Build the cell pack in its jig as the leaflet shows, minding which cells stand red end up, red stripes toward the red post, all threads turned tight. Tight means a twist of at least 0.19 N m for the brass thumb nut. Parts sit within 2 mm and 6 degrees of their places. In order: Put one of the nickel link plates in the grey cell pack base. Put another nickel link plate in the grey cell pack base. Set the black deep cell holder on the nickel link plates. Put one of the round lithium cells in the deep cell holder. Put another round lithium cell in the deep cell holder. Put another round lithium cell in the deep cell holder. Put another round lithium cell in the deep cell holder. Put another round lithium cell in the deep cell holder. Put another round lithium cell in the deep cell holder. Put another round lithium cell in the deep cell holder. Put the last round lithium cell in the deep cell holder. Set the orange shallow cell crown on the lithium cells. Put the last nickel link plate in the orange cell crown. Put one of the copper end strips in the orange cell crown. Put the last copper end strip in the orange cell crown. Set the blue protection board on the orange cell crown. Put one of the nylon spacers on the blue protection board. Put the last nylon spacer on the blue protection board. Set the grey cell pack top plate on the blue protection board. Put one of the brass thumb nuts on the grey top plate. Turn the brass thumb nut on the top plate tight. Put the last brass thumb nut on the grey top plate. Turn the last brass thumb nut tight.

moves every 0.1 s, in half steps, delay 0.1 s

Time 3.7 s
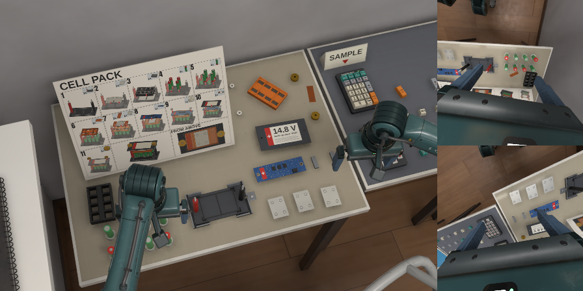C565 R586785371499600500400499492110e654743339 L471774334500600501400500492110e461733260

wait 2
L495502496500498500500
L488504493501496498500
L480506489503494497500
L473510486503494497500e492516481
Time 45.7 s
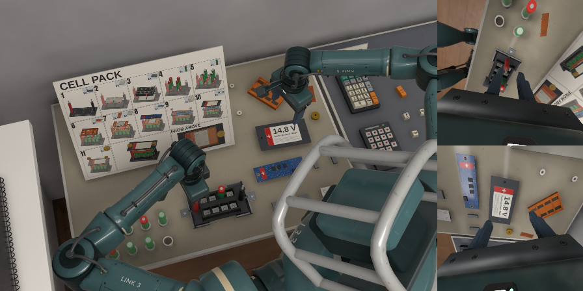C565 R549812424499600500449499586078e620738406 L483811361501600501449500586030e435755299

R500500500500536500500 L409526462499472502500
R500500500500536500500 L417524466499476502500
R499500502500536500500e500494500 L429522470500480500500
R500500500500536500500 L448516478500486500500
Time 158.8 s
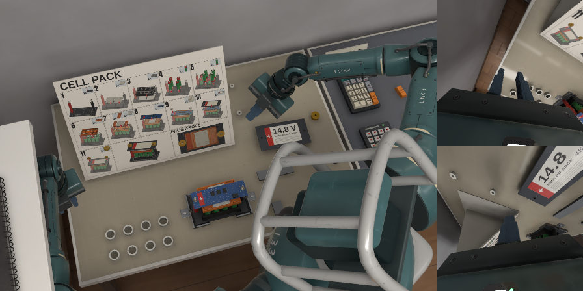C565 R524820424450586487563525426000e618744415 L413812357501600500587499550026e433750284

R476512529478530505500
R474512528478532505500
R476514527479532504500
R477516525477530502500
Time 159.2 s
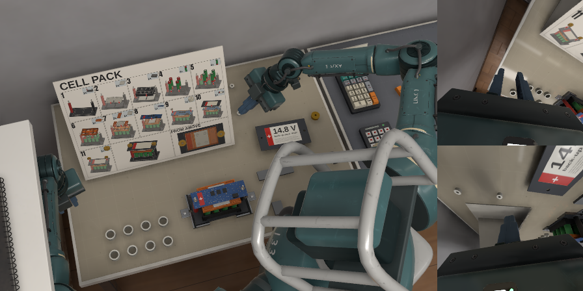C565 R519823430444582485543513411000e614748416 L413812357501600500587499550026e433750284

R481520523477528502500
R487524516485520503500
R494522508490512502500
R499514502
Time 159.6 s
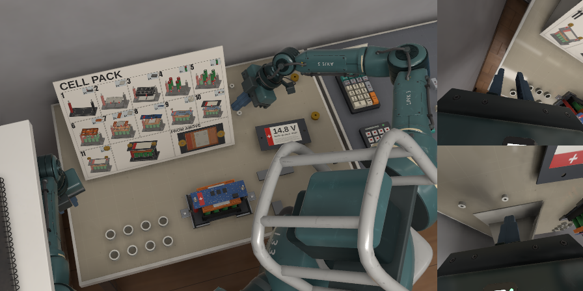C565 R515827434440578484527500404000e610752416 L413812357501600500587499550026e433750284

hold
hold
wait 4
R497508500
R494518501
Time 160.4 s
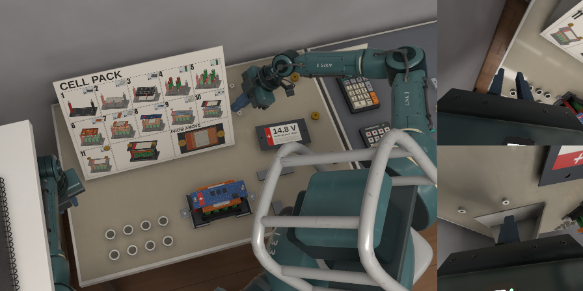C565 R515828434440578483526499403000e610752416 L413812357501600500587499550026e433750284

R496528499
R496530499
R498526499
R500518500
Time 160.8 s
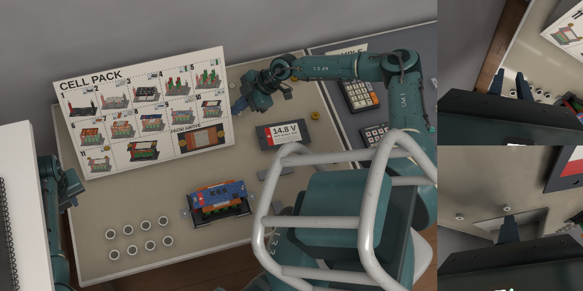C565 R514834434440578483526499403000e607756416 L413812357501600500587499550026e433750284

R506510502
R515504504
R529500508
R539500509
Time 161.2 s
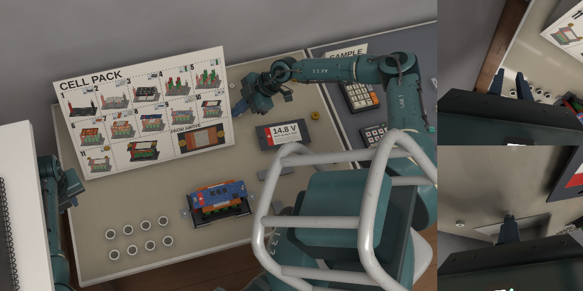C565 R516836435440578483526499403000e609756415 L413812357501600500587499550026e433750284

R545500511
R542500511
R532500508
R519498505
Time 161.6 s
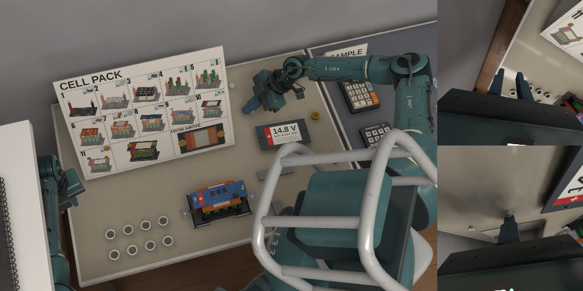C565 R525836437440578483526499403000e615755414 L413812357501600501587499550026e433750284

R509490502503498497500
R504484501505494494530
R504486501512486489500
R504494501517480483500
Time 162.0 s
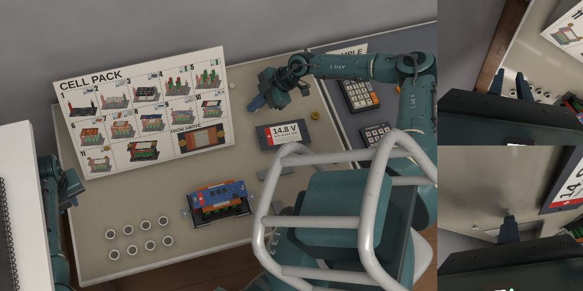C565 R527834438443580484529501404008e616753415 L413812357501600500587499550026e433750284

R504496501519478477500
R506496502519476474500
R506496502517476473500
R507496503517476473500
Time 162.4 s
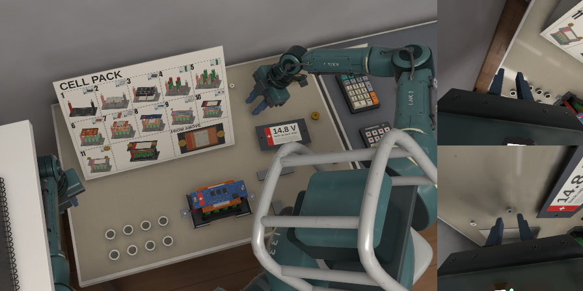C565 R528833438460591487546508411030e611749417 L413812357501600500587499550026e433750284

R509496502516478471500e463480511
R509496502513478472500e461478510
R507494503513478472500
R507494503513480472500
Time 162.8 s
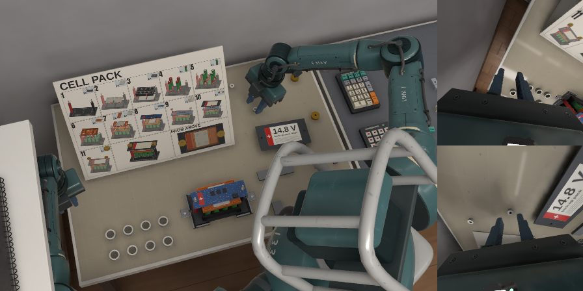C565 R530832438482598493562506421030e603745419 L413812357501600501587499550026e433749284

R506494502510484475500
R506496502508488481500
R504498501504494488500
hold
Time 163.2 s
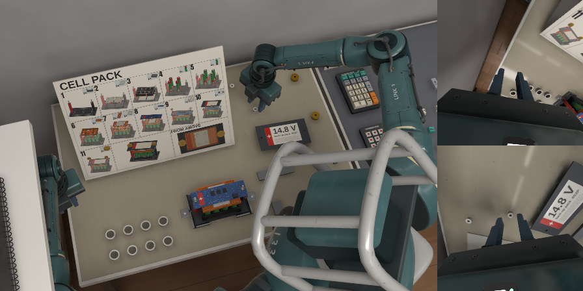C565 R531831439499600499570500429030e597743420 L413812357501600500587499550026e433749284

hold
hold
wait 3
R498508499
R497518497
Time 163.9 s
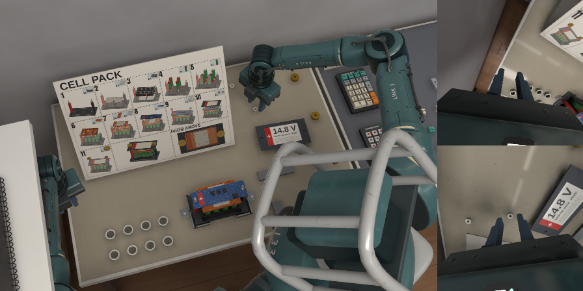C565 R532831439499600499570500429030e596743420 L413812357501600500587499550026e433749284

R497526497
R498530499
R498526499
R499516502
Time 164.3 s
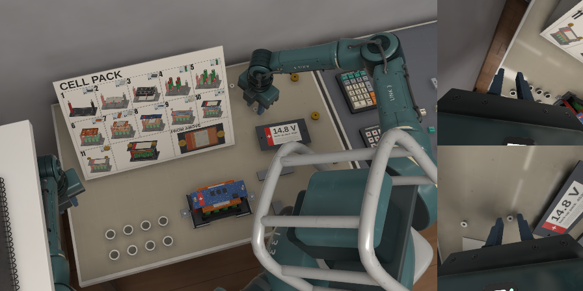C565 R531837438500600499570500429030e594746419 L413812357501600500587499550026e433749284

R500508500
hold
R500500500500498500481
hold
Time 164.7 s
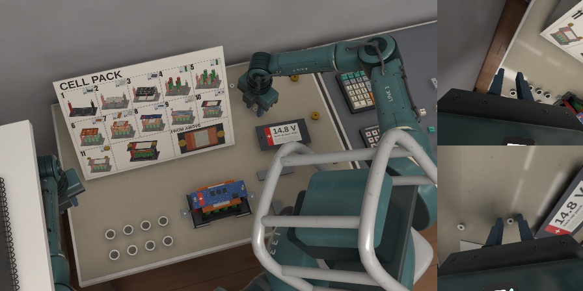C565 R531838438499600499570500429030e594747419 L413812357501600501587499550026e433749284

hold
hold
R500500500500500500496
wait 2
R501488498
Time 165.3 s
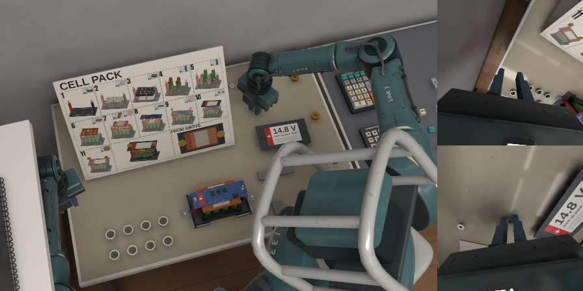C565 R531838438499600499571500429013e594747419 L413812357501600500587499550026e433749284

R506474492499498502500
R522466469499486502500
R543468444500476500500
R558470426500470500500
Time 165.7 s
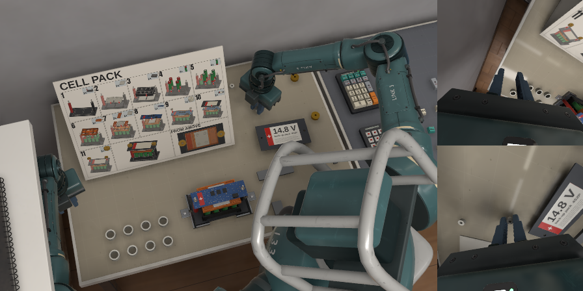C565 R534833434499600499576500435013e602743419 L413812357501600500587499550026e433749284

R564470415500466500500e574474488
R564472408498464499500
R557472407498464499500
R544468404498464499500
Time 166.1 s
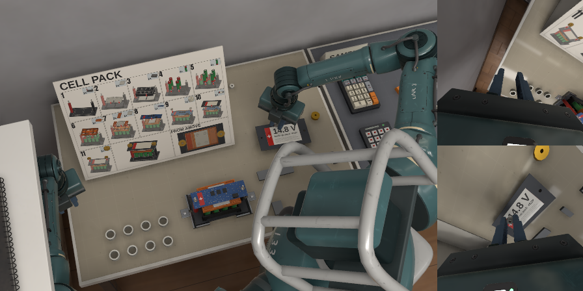C565 R548826416499600500590501455013e618739416 L413812357501600500587499550026e433750284

R524464398498464499500
R491464400498464499500
R463464406499464502500e441488519
R437466415499464502500
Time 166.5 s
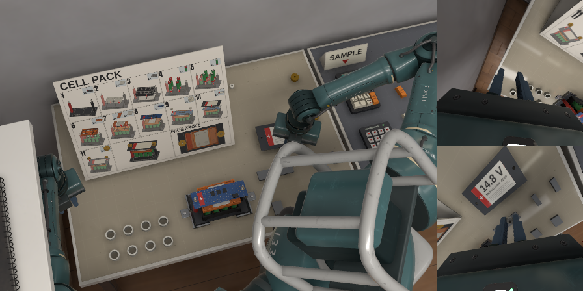C565 R550819394499600499598501481013e616737417 L413812357501600500587499550026e433750284

R422470428500466500500
R411472435500466500500
R409474441500466500500e373486505
R413478445499468502500e386486495
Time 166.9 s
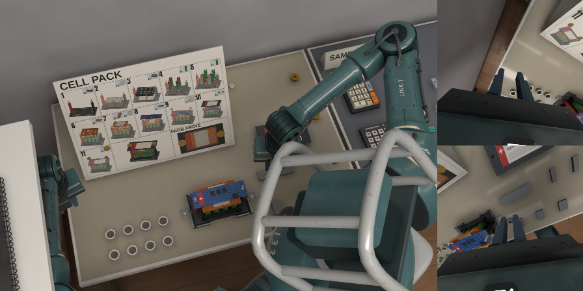C565 R533812379499600500600501508013e589734420 L413812357501600500587499550026e433749284

R425482452499472502500
R451500468500480500500
R476514485500490500500
R493516497
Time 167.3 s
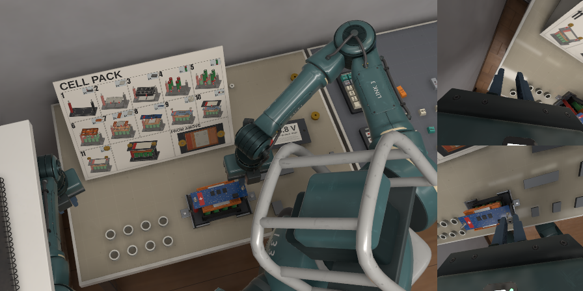C565 R520810370500600500597500526013e574735418 L413812357501600501587499550026e433750284

hold
hold
hold
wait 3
R500510500
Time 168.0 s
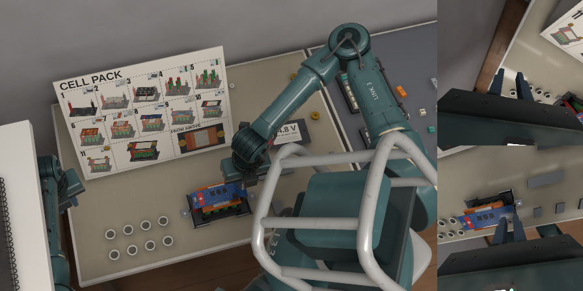C565 R520812370499600499597501526013e574735418 L413812357501600500587499550026e433750284

R502520501502500501500
R503524500
R501524498
R501524498
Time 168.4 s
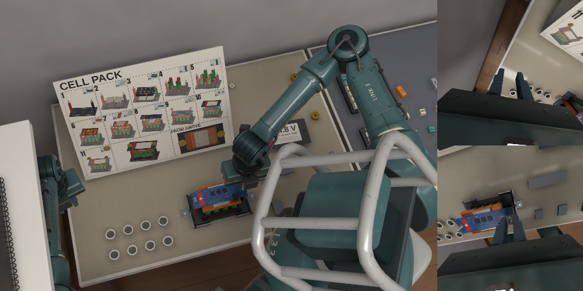C565 R520816370499600500597501526013e574738418 L413812357501600501587499550026e433750284

R500518500
hold
hold
R500500500
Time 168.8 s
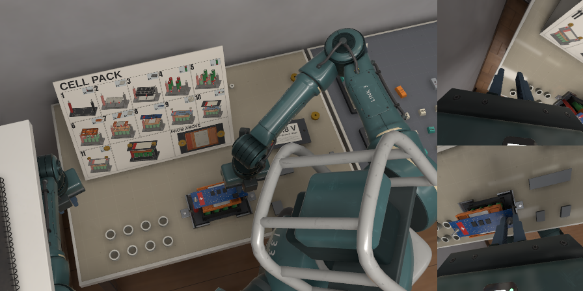C565 R520819370499600500597501526013e573739418 L413812357501600500587499550026e433750284

hold
hold
R500500500500500500510
R500500500500500500507
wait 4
R500486500
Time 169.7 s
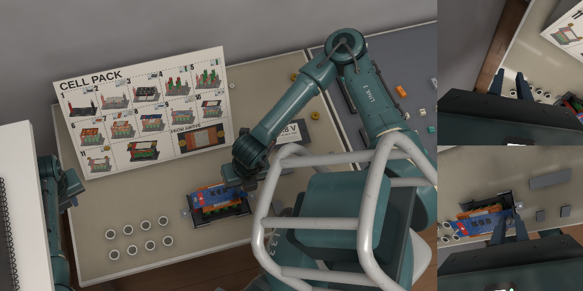C565 R520819370499600500597501526020e573739418 L413812357501600500587499550026e433750284

R502472504500502500500
R506462518499510504500
R512460533499522507500
R522478546498530509500
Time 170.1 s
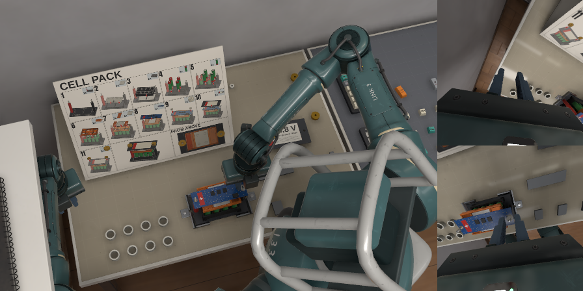C565 R521812372497600500598503521020e580735419 L413812357501600501587499550026e433750284

R526500557497536510480
R529512562497538510500e584502504
R528514561497536510500
R528514561497536510500
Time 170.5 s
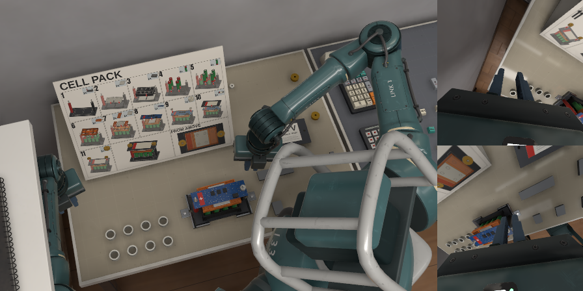C565 R526812385489599499599511494002e597736420 L413812357501600500587499550026e433750284

R526514563497536510500
R524514563494536511500
R521516563494536511500
R515516567494536511500
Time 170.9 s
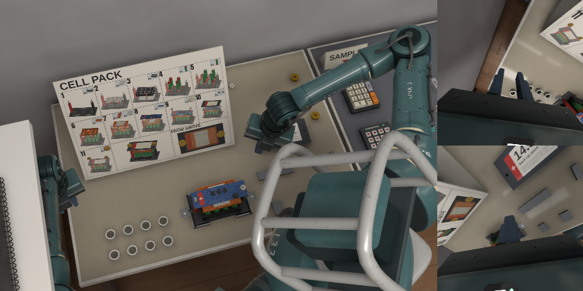C565 R531815398481598499593518467000e612739417 L413812357501600501587499550026e432750284

R508514566493536512500
R501514568491536511500
R497516567491536511500e514500496
R491516568491536511500
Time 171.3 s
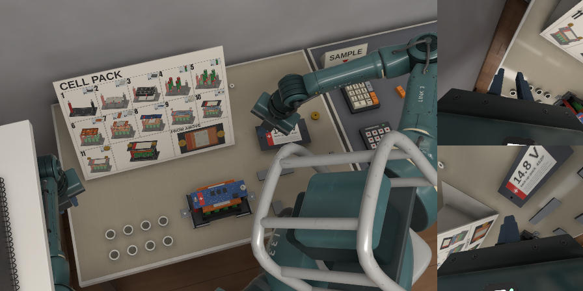C565 R533818413473596499579522442000e619740416 L413812357501600501587499550026e432750284

R486514568490534512500
R481516565488534511500
R477514564488534511500
R472514563487534510500
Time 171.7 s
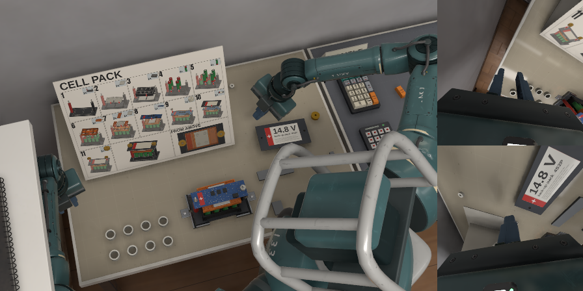C565 R529822427465594500559522422000e617742416 L413812357501600501587499550026e432751284

R470514563487534510500
R468514562486534511500
R466512560486534511500
R465512559486534511500
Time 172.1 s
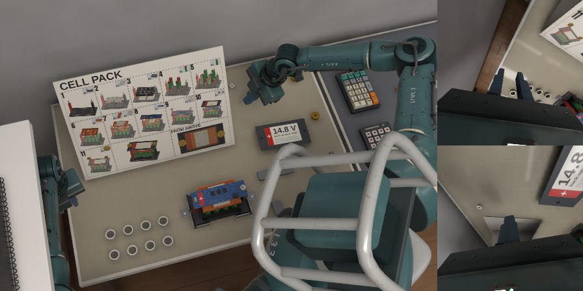C565 R522825441457590499535516408000e610746418 L413812357501600501587499550026e432751284

R462512557484534510500
R462514557484532510500
R463512555484530510500
R471510546487524510500
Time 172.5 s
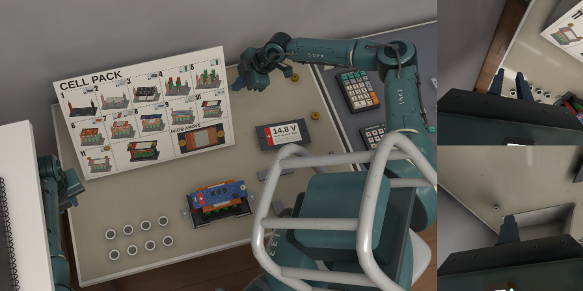C565 R514827453450587499511506401000e600752418 L413812357501600500587499550026e432751284

R478506531489518507500
R490504515
hold
R500500500
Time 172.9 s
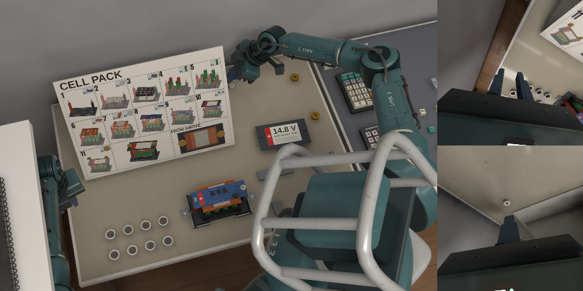C565 R510829459447585499500499400000e596754418 L413812357501600500587499550026e432751284

hold
hold
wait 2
R496504499499502507500
R493512499500502513500
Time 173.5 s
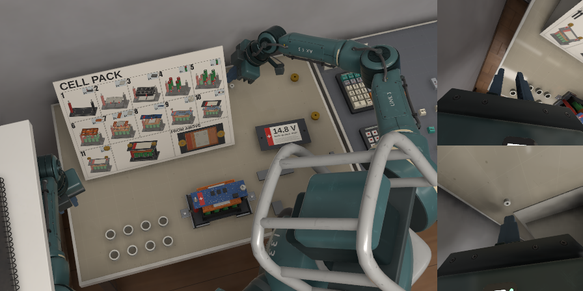C565 R510829459445584499500499400000e596755418 L413812357501600501587499550026e432751284

R494526501501500514500
R496532499500500513500
R497530497
R500520500500500503500
